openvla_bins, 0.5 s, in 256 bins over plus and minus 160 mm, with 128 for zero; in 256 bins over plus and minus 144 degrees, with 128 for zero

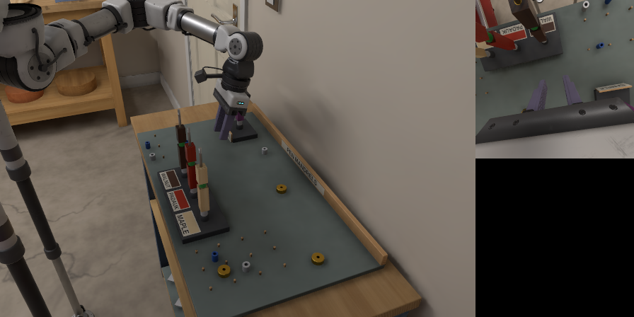R -42 -70 1042, -27 84 48, -36 -55 75, 32. Base. Camera 685, 0 -81 -58

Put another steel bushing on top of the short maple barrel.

196 144 190 132 134 120 75 128 128 128
